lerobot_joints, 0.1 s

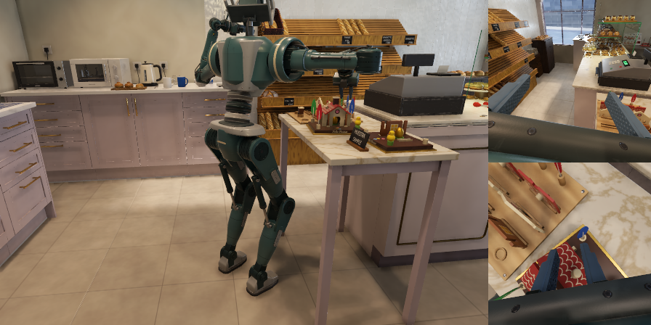R joints 86 85 -85 134 -106 66 34, 408 -290 1018, 48 16 -87, 32 -95 0, 32. L joints 31 63 41 128 -89 83 0, 363 352 1353, 91 -39 -12, -41 -88 -24, 110. Torso joints 418. Base. Camera -1009 -1085 1226, 64 69 -34, 73 -68 -1
{"right_j1.pos": 86.1, "right_j2.pos": 84.8, "right_j3.pos": -84.7, "right_j4.pos": 133.9, "right_j5.pos": -105.5, "right_j6.pos": 65.6, "right_j7.pos": 33.8, "right_grip.pos": 29, "left_j1.pos": 30.9, "left_j2.pos": 63.5, "left_j3.pos": 41.4, "left_j4.pos": 128.4, "left_j5.pos": -89.0, "left_j6.pos": 82.7, "left_j7.pos": 0.5, "left_grip.pos": 100, "t1.pos": 417.7, "forward.pos": 0.0, "left.pos": 0.0, "turn_left.pos": 0.0}

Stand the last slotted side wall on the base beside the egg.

{"right_j1.pos": 84.8, "right_j2.pos": 77.5, "right_j3.pos": -84.5, "right_j4.pos": 132.6, "right_j5.pos": -105.4, "right_j6.pos": 64.6, "right_j7.pos": 30.6, "right_grip.pos": 29, "left_j1.pos": 30.9, "left_j2.pos": 63.5, "left_j3.pos": 41.4, "left_j4.pos": 128.4, "left_j5.pos": -89.0, "left_j6.pos": 82.7, "left_j7.pos": 0.5, "left_grip.pos": 100, "t1.pos": 417.7, "forward.pos": 0.0, "left.pos": 0.1, "turn_left.pos": 0.0}
